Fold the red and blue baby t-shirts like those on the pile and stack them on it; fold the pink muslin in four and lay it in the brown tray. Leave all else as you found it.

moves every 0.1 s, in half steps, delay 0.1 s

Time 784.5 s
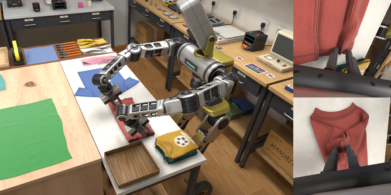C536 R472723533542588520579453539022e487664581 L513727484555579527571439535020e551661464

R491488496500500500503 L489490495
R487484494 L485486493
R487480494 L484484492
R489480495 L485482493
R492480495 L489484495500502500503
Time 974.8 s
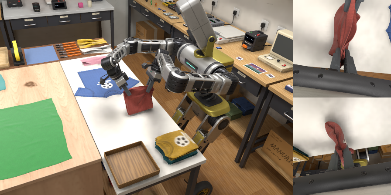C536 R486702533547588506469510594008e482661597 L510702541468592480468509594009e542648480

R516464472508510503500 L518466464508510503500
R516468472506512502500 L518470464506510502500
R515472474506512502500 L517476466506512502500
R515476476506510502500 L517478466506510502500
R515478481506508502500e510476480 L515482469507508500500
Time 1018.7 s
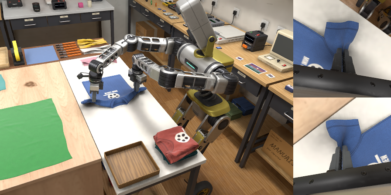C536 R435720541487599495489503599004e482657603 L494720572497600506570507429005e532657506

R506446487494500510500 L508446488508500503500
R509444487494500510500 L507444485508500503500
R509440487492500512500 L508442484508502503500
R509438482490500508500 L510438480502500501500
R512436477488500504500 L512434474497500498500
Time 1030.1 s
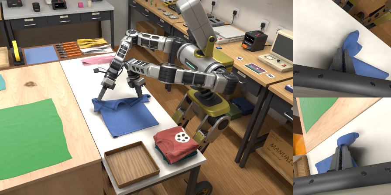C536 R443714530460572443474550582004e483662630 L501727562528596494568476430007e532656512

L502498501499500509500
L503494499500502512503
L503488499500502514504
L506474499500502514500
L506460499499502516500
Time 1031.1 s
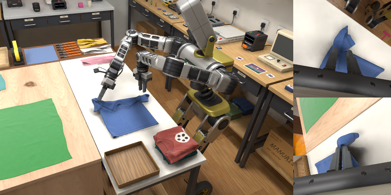C536 R443714530460572443474550582004e483662630 L504714560503600494574494433023e537640502

L515478462503468502500
L519480453503468502500
L521482445503468502500
L522484440503468502500e536470444
L523488439502468501500e537472446
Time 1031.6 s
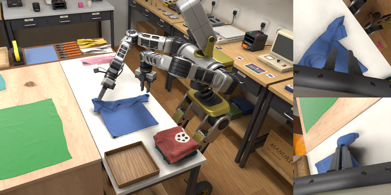C536 R443714530460572443474550582004e483662630 L508708548501600498590498457026e544633488

L523490441502468501500
L521496445502466501500
L520500446502464501500
L519502448500462500500
L519504448498462499500
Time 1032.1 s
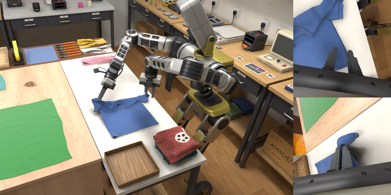C536 R443714530460572443474550582004e483662630 L513707534500600500599500485026e552630477

L519508448498464499500
L519510448500464500500
L521512449500464500500e537494469
L521512449500466500500e537494472
L520514451500468500503e534498472
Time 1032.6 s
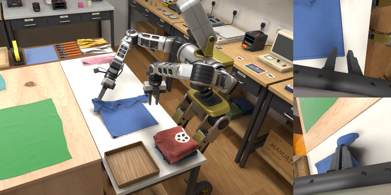C536 R443714530460572443474550582004e483662630 L519709519500600500597500523026e563628466

L518516450500468500500
L518518454500472500500
L511510472498482499500
L504504491498494499500
hold
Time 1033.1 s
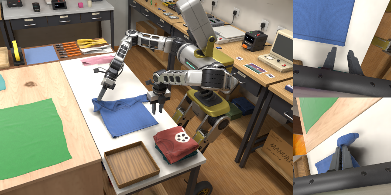C536 R443714530460572443474550582004e483662630 L523713508500600500589500545029e569629461

hold
hold
hold
R500498500504492505500
R500498500508484510500
R499498502510478514500e502484501
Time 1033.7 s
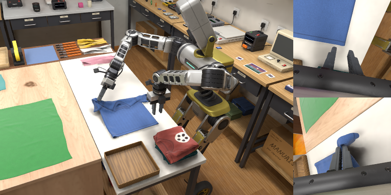C536 R443714530461573443469548582004e483662630 L523713508500600500590500544029e569629461

R499498502512474515500
R499496502513472518500
R499498502513470518500
R499498502513472518500
R499498502513474518500
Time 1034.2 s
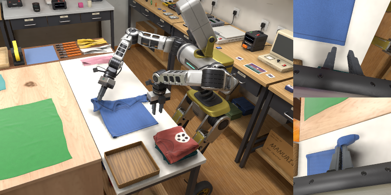C536 R443713531465573442443532576004e483659630 L523713508500600500590500544029e569629461

R502498501512476515500
R502498501510482511500
R500498500506490506500
hold
R499500502
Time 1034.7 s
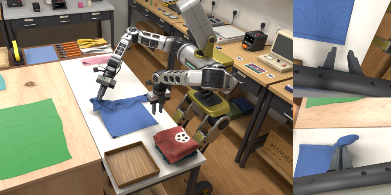C536 R443713531466575442429520567004e483658630 L523713508500600500590500544029e569629461

hold
hold
hold
hold
R503510502498500499500
R507520507497502498500
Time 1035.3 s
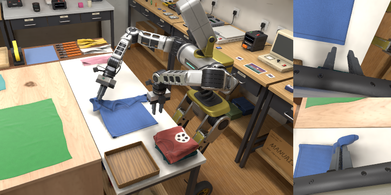C536 R443713531466574442429520567004e483658630 L523713508500600500590500544029e569629461

R511528509495504497500
R514530511494504494500
R517530514494502494500
R522530514494502494500
R524528515497502493500
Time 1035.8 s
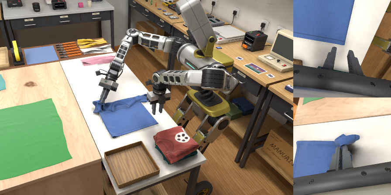C536 R448721535468573440432527568004e484663635 L523713508500600500590500544029e569629461

R524524515497500493500
R523518512497500493500
R520514510
R511508505499500497500
hold
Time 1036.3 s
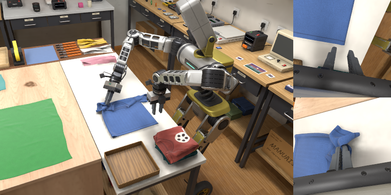C536 R453726537471573438433531568004e485665638 L523713508500600500590500544029e569629461

R500500500
hold
hold
R492502497499498494500
R483502494496496488500
R473502490494494484500
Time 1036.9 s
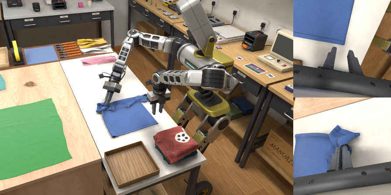C536 R452726537474574437434534567004e485665638 L523713508500600500590500544029e569629461

R470502488492492483500
R468500487489490481500
R470500488487490480500
R480498490489492484500
R488498492492494490500e503542492
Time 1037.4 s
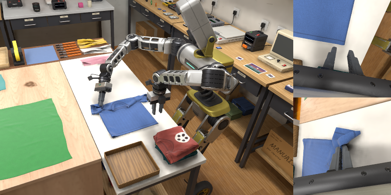C536 R444726534492570429436551558004e484671634 L523713508500600500590500544029e569629461

R495494490494494494500e506564490
R492500495496496495500e513584487 L500500500
R489504502496500495500e514570490
Re508534495
R496498502
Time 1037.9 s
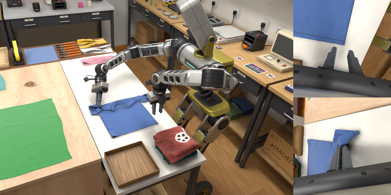C536 R442726533499567426438557553004e486687631 L523713508500600500590500544029e569629461

hold
hold
hold
R500498500501500498504
R500498500502502497508
R500498500500504496500
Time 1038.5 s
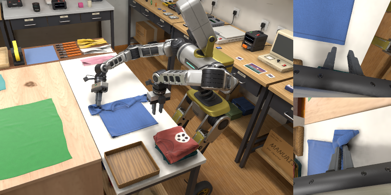C536 R441726533499568427439558554012e486688631 L523713508500600500590500544029e569629461

R500496500499504497506
R498496503499504497500
R497496505500504496503
R496494509501506491500
R494492513502506489500
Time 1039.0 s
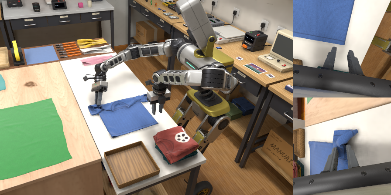C536 R441725534498568427443560556021e486687631 L523713508500600500590500544029e569629461

R490488520504508491500
R489486524505508489503
R491484525504510486500
R493482519506510487500
R501476510514506490500
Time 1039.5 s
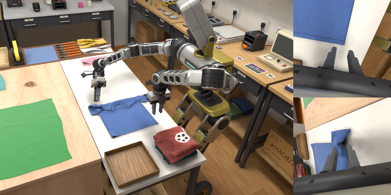C536 R439721540500570429455563563024e486685633 L523713508500600500590500544029e569629461

R511472502523504491500
R521468497527504491500
R528466497530504491503
R533466497530506491500
R535470497529506492500
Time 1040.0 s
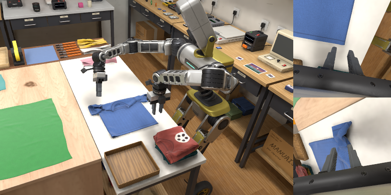C536 R444712540504586449465549579027e482674627 L523713508500600500590500544029e569629461

R535480497528504494500
R534488496529504495500
R534494491530506498500
R535500489529506500500
R536502488528506501500
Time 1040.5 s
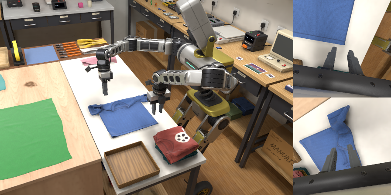C536 R453709538505595471470530591027e481668620 L523713508500600500590500544029e569629461

R537502486527506503503
R539506484525506502500
R536506485523506501500
R521504490514502500500
R507502497504500500500
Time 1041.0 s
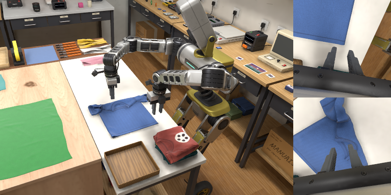C536 R463710535503600494475507597030e481664607 L523713508500600500590500544029e569629461

hold
R500500500
R501500498500500500500
hold
R504504500502498501500
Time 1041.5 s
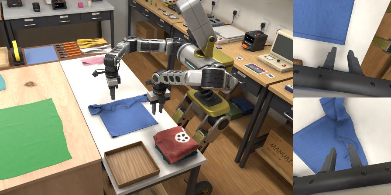C536 R463710535503600494475507597030e481664607 L523713508500600500590500544029e569629461

R512514503502494501500
R520524506503488502500
R522532510505486503500
R523538508506484502500
R523540508506484502500
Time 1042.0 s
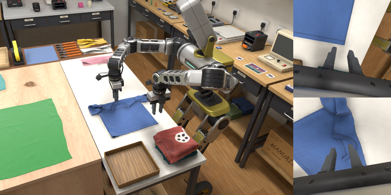C536 R468717536501600498465502594030e481667608 L523713508500600500590500544029e569629461

R520540506503486502500
R515542507502490501500
R511538505502492501500
R508532503500494500500
R506524502
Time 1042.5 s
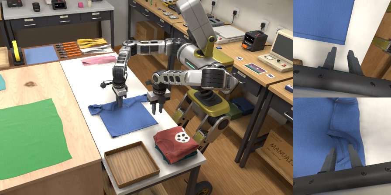C536 R471727537500600500456500590030e481670609 L523713508500600500590500544029e569629461

hold
hold
R500500500500500500497
R500500500500500500509
hold
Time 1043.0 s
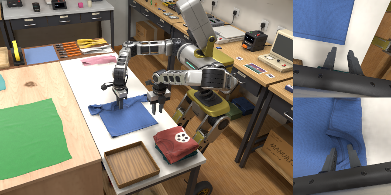C536 R472729538500600500456500590029e481672609 L523713508500600500590500544029e569629461

hold
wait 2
R500504500
R500508500
R500508500
R500504500
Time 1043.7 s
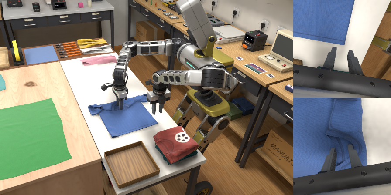C536 R472730538501600500456500590029e481672609 L523713508500600500590500544029e569629461

R500504500
hold
R500504500
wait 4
R499504502500500500496
R498502503
R498502503500500500492
R498504506
R498504506500500500495
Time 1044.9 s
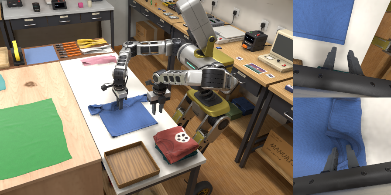C536 R472730538500600500456500590021e481672610 L523713508500600500590500544029e569629461

R497504505
R497504505500500500496
R498504506
R498504506502500501494
R496504507503500499494
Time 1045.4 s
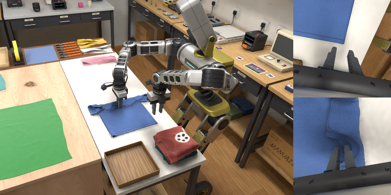C536 R471730539500600499456501590004e481672611 L523713508500600500590500544029e569629461

R497504505501500498495
hold
hold
hold
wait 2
R498492503497500498500
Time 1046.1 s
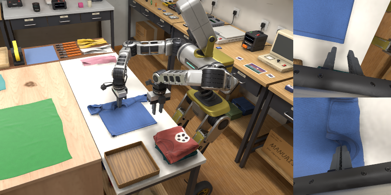C536 R471730540501600500456500590002e481672611 L523713508500600500590500544029e569629461

R497484508492502497500
R495476511489502495500
R494472513487502494500
R491470513485504493500
R491472518482504491500
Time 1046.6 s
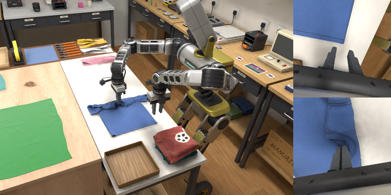C536 R470725542504600491457510590002e481671617 L523713508500600500590500544029e569629461

R487474525478504486500
R485476531473504483500
R483482534470504483500
R483492534470504483500
R481506533470504483500
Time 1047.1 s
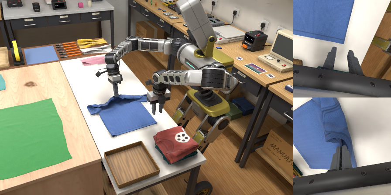C536 R466719551518592465465539585002e485674636 L523713508500600500590500544029e569629461

R481516533470504483500
R483520530472502484500
R484522525475502487500
R488524523480502490500
R490524520484502492500
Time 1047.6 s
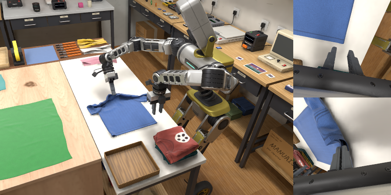C536 R461723558527579446473561575002e489679645 L523713508500600500590500544029e569629461

R492522516487502491500
R494520513490502494500
R496512507
R499504502498500499500
hold
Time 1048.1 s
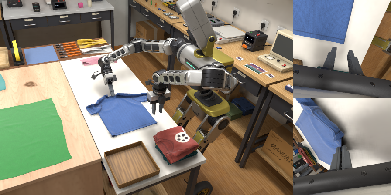C536 R460728561530573438477569569002e492683648 L523713508500600500590500544029e569629461

hold
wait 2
R500498500501502498510
R499498502
R500498504500504496500
R498498506500504496507
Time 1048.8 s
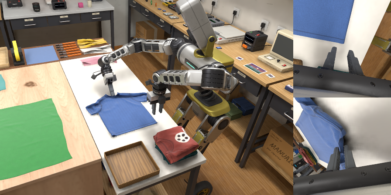C536 R460728561531572438479569570012e492683648 L523713508500600500590500544029e569629461

R496496507500504496500
R495494508503506495500
R494492513505506496500
R492492516508508495504
R489488521509510494500
